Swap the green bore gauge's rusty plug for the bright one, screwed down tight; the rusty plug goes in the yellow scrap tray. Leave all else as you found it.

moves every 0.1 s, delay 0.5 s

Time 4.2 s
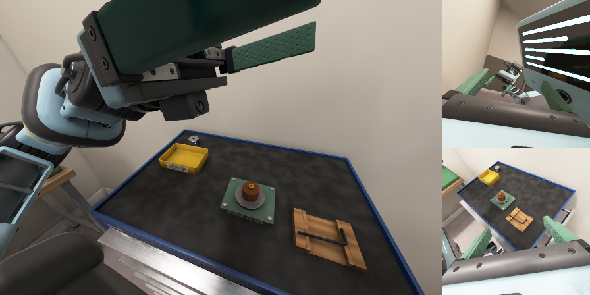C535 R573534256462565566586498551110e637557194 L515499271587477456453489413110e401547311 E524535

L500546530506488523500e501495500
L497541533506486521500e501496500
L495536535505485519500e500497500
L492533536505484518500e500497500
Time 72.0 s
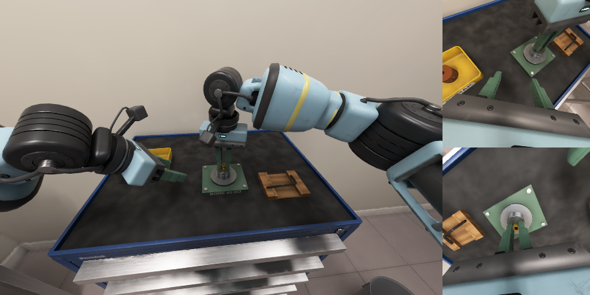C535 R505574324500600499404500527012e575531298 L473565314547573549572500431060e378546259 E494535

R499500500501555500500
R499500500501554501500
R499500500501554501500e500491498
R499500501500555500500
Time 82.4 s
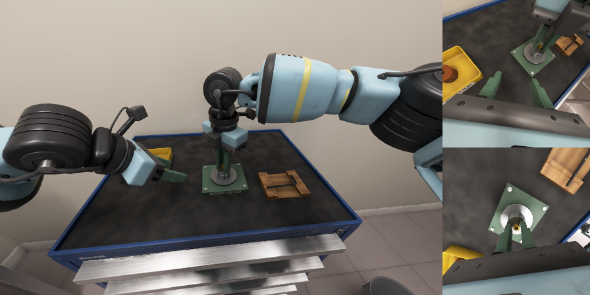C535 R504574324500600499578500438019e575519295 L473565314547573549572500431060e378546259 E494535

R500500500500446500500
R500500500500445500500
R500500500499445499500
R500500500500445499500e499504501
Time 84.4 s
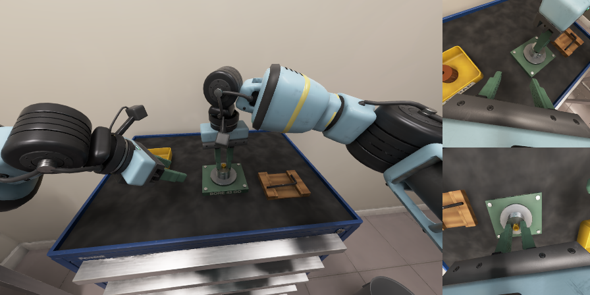C535 R504573324500600500404500472019e575533298 L473565314547573549572500431060e378545259 E494535

R500500500500500500481
hold
hold
hold
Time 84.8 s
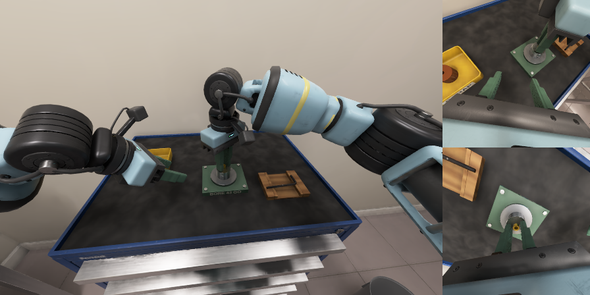C535 R504574324500600500429500430019e575534298 L473566314547573549572500431060e378546259 E494535

R500500500500504500500
R500500500500523500500
R500500500500543500500
R500500500500553500500e501495499
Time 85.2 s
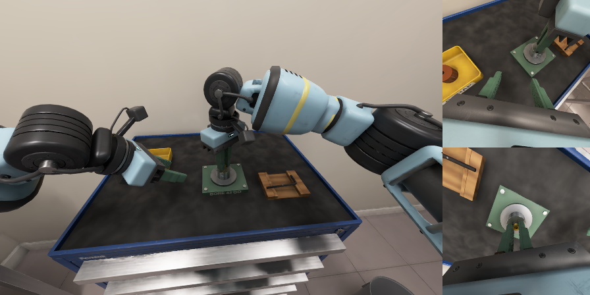C535 R504574324500600500429500430012e575534298 L473566314547573549572500431060e378546259 E494535

R500500499500555500500
R500500499500555500500
R500500499500554500500
R499500500500555500500e501494499
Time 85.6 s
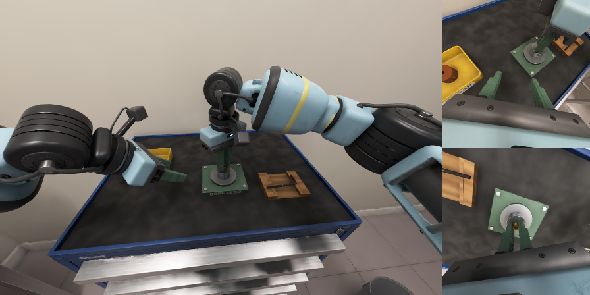C535 R505574324500600500414500448012e575534298 L473566314547573549572500431060e378546259 E494535

R499500500500555500500
R499500500501554500500
R499500500501554500500
R499500500501555501500e502493498
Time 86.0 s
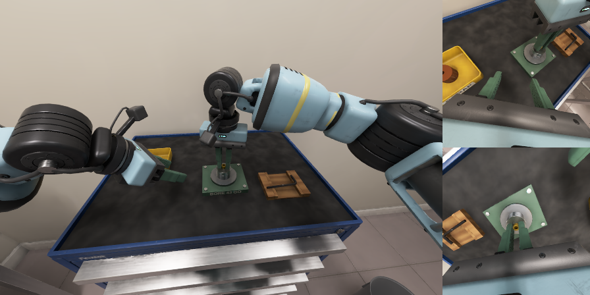C535 R505574324500600499404500527012e575532298 L473566314547573549572500431060e378546258 E494535

R499500500500555501500
R499500500500555501500
R499500500501555500500
R499500500501555500500e499491498
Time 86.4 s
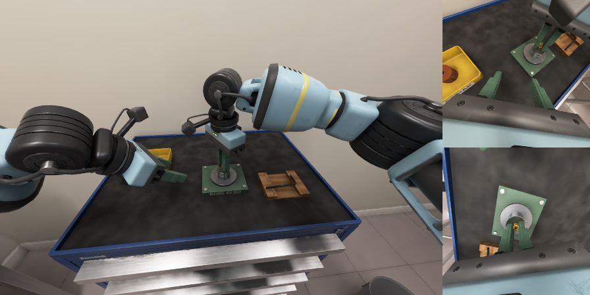C535 R505574324501600499463501593012e575530298 L473566314547573549572500431060e378546259 E494535

R499500501501554500500
R499500501501554501500
R499500501501555501500
R500500501500555500500
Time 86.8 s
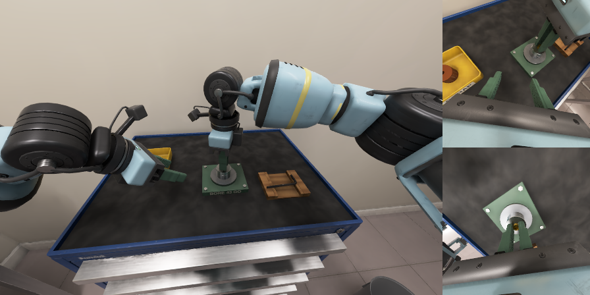C535 R505574323500600499543501590012e575527297 L473565314547573549572500431060e378545259 E494535

R500500501500555500500e499490497
R500500501501555500500
R500500501501555500500
R500500501501555500500
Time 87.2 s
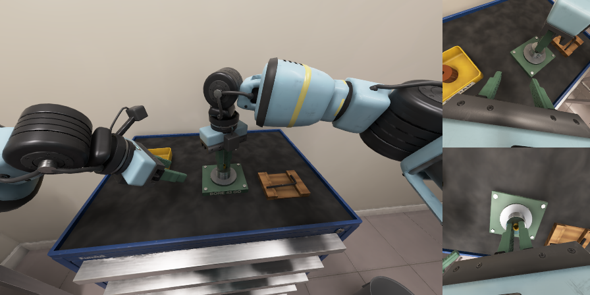C535 R505574324500600500591500540012e575524296 L473565314547573549572500431060e378546259 E494535

R500500501500554500500
R500500501500555501500e499489496
R500500501501551501500
R500500501501532500500
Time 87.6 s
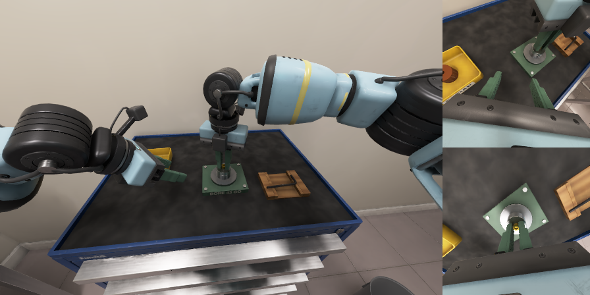C535 R505574324500600499592500461012e575521295 L473565314547573549572500431060e378546259 E494535

hold
R500499501500502500500
hold
R500499501500500500510
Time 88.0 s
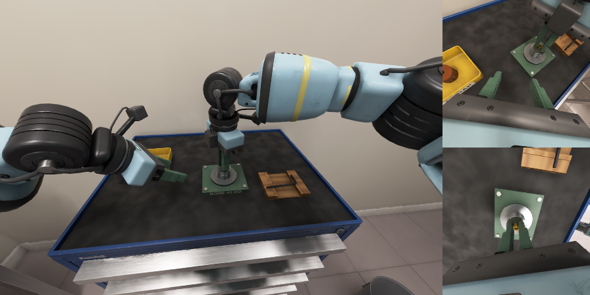C535 R504574323500600499535499406012e575517294 L473565314547573549572500431060e378546259 E494535

R500499501500499500507
R500500500
hold
R500500500500496500500
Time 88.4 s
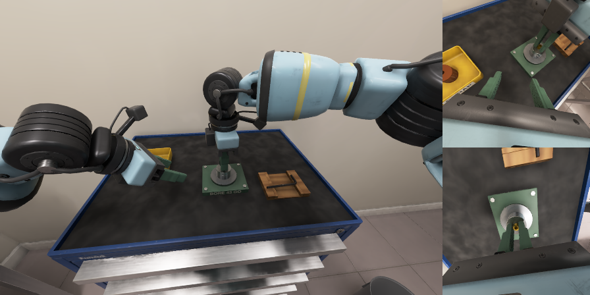C535 R504574323500600499516499401012e575515293 L473565314547573549572500431060e378546259 E494535

R500500500500478500500
R500500500500457500500
R500501500500447499500
R500500500500446499500
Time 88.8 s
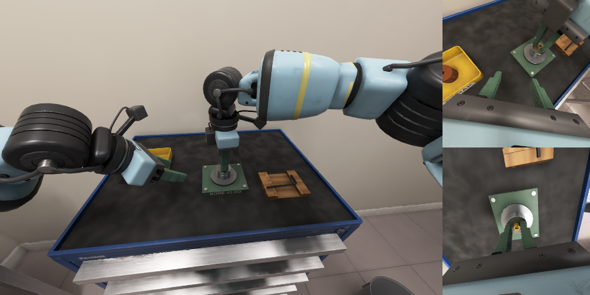C535 R504574324500600499517499401019e574515293 L473565314547573549572500431060e378545259 E494535

R500500500500446500500
R500500500500446500500
R501500500500445500500e501506502
R500500500500445500500
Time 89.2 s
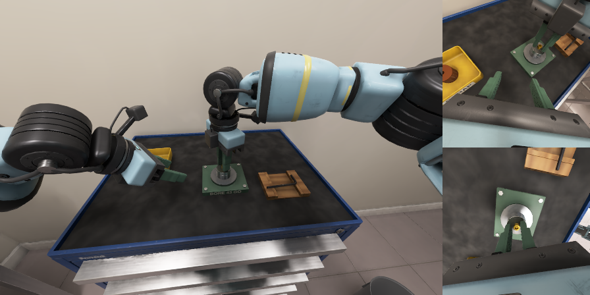C535 R504574324500600499564500424019e575518294 L473565314547573549572500431060e378546259 E494535

R500500500500445499500
R500500500500445499500
R500501500499445500500
R500501500499445500500
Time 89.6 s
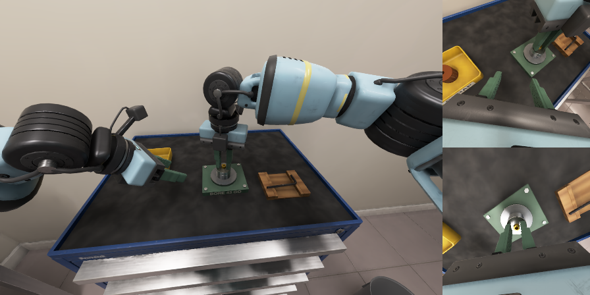C535 R504574324500600500599500484019e575522295 L473565314547573549572500431060e378546259 E494535

R500500500500445500500
R500500500500445500500e500504501
R500500499500446500500
R500500499500446500500
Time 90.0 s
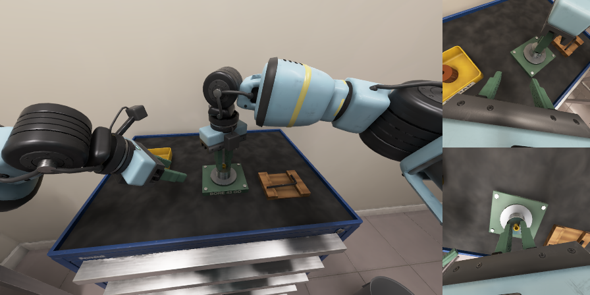C535 R505574324500600500579500561019e575524296 L473565314547573549572500431060e378545259 E494535

R500500500500445500500
R500500501500445499500
R500500500500446499500
R500501500499446500500e500502501
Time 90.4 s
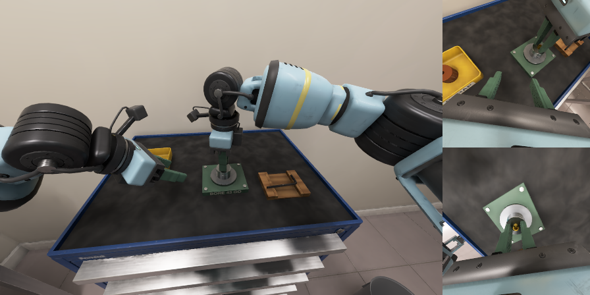C535 R505574324500600499509501600019e576528297 L473565314547573549572500431060e378545259 E494535

R500500500499445500500
R500500500500445500500
R500501500500445500500
R500500500500446500500
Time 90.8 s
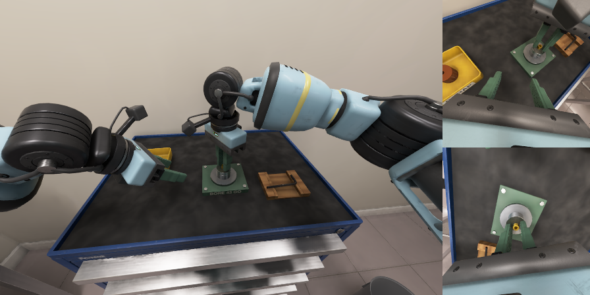C535 R505574324500600500434500575019e575530298 L473565314547573549572500431060e378545259 E494535

R500499500500446500500
R500500500500449500500
R500500500500468499500
R500500500500488499500
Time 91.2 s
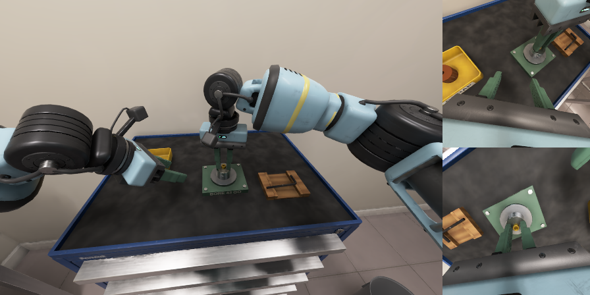C535 R505574324500600500400500502019e575532298 L473566314547573549572500431060e378546259 E494535

R500500500500498500500
hold
R500500500500501500481
R500500500500500500500
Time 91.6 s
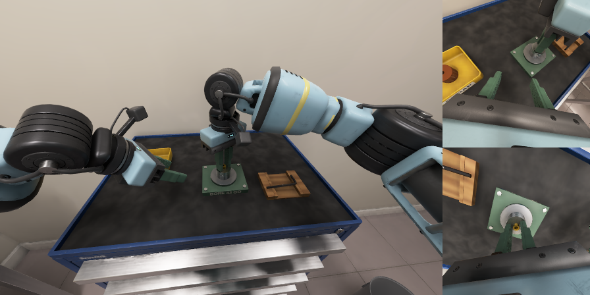C535 R505574324500600499425499433019e575534298 L473566314547573549572500431060e378546259 E494535

hold
hold
R500500500500504500500
R500500500500523500500
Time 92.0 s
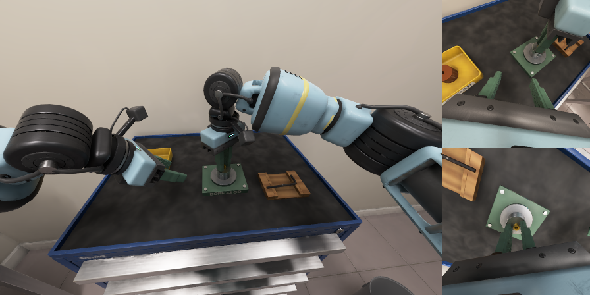C535 R505574324500600500428500430019e575535299 L473566314547573549572500431060e378546259 E494535

R500500500500544500500e501494499
R500500500500553500500
R500500500500554500500
R500500500501555500500
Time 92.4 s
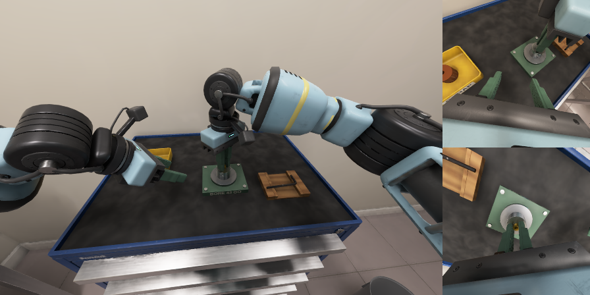C535 R505574324500600500427500432012e575534299 L473566314547573549572500431060e378546259 E494535

R500500500501556500500
R500500500500555500500
R500500500500555501500e500494499
R499500500501555501500
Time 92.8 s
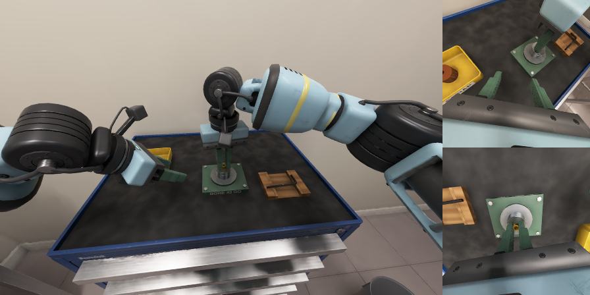C535 R505574324500600499401500486012e575532298 L473565314547573549572500431060e378546259 E494535

R500500500501555500500
R500500500500555500500
R500500500500555500500e501493498
R500500500500555500500
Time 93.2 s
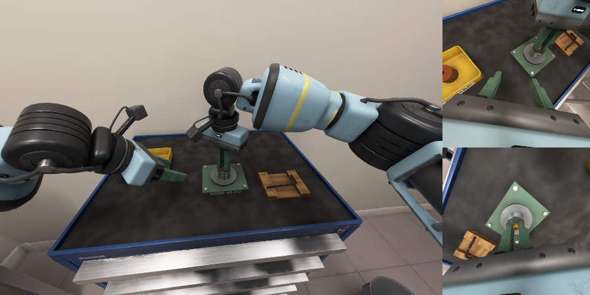C535 R505574324500600499423501564012e575531298 L473565314547573549572500431060e378545259 E494535

R499500500501555500500
R499500500501555500500
R500500500501555500500e500492498
R500500500501555501500
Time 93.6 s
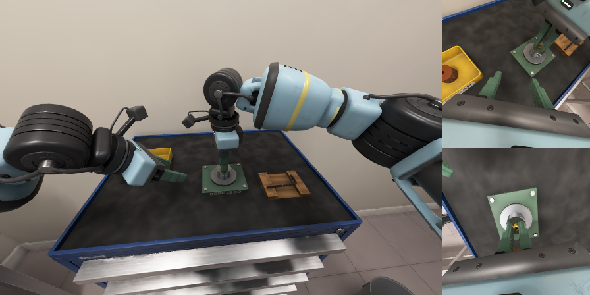C535 R505574324500600499505501600012e575528297 L473565314547573549572500431060e378546259 E494535

R500500501501556501500
R500500501500555500500
R500500501500555500500e498489497
R500500501500555500500
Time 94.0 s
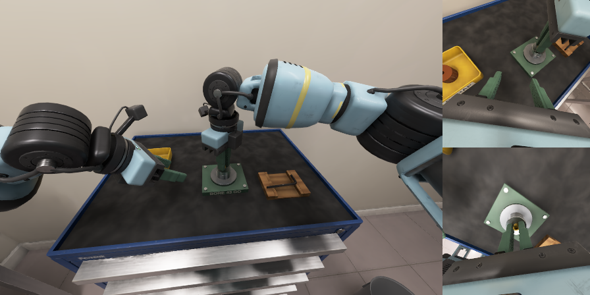C535 R505574323500600499576500565012e575525296 L473565314547573549572500431060e378545259 E494535

R500500500500555500500
R500500500500556500500
R499500500501552500500
R499500500501533500500
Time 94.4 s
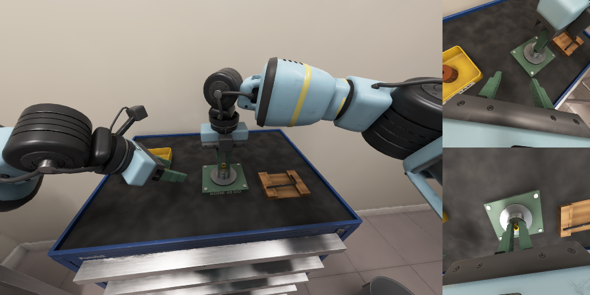C535 R505574324500600499600500498012e576523296 L473565314547573549572500431060e378546259 E494535

R499500500500513501500
hold
hold
R500500501500500500512
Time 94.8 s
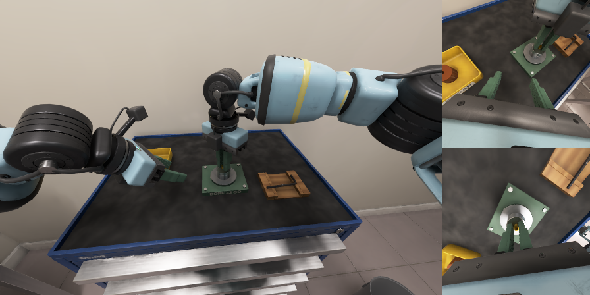C535 R505574324500600499567499426012e575520295 L473566314547573549572500431060e378546259 E494535

hold
hold
hold
R500498499
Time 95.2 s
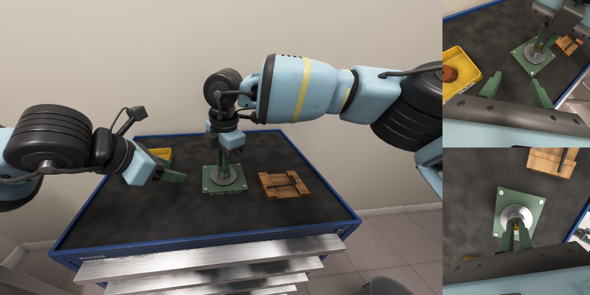C535 R505574324500600499551500414012e575518294 L473566314547573549572500431060e378546259 E494535

R500491499
R501484499500498499500
R508483497501487497500
R516486494502474495500
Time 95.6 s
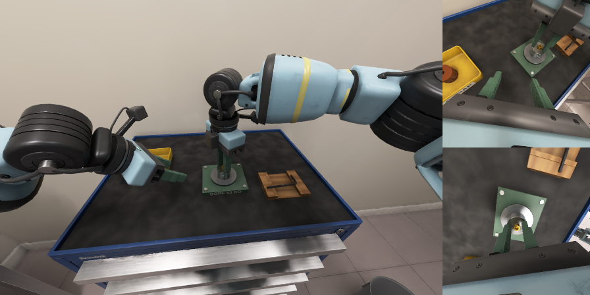C535 R505574324500600499551500414024e575519294 L473566314547573549572500431060e378546259 E494535

R522492493502467494500
R523497493502464493500e516495495
R523500493502463492500
R522500493502464492500
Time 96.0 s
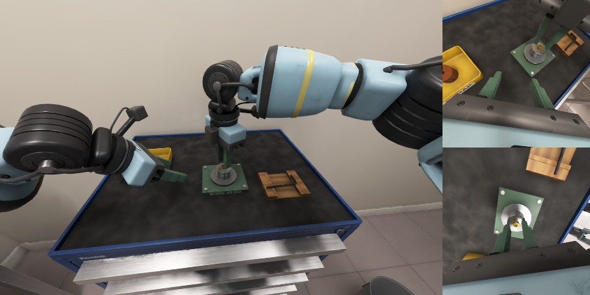C535 R505570323501600500554499416024e575517294 L473566314547573549572500431060e378546259 E494535

R522500493502464493500
R522500493502463493500
R522500493503464492500
R521500493503464492500
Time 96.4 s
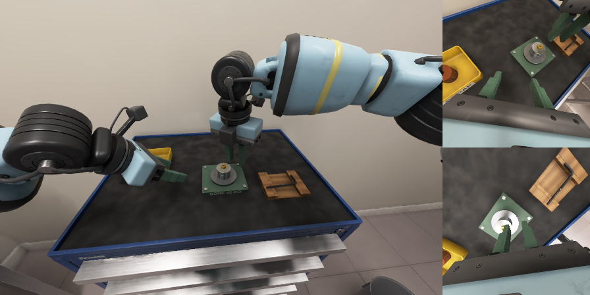C535 R514567320509599506588495452024e580514292 L473565314547573549572500431060e378545258 E494535

R521500494502464493500
R521500494502463493500e526502489
R521500493502464492500e527502488
R520500493502464492500e527506488
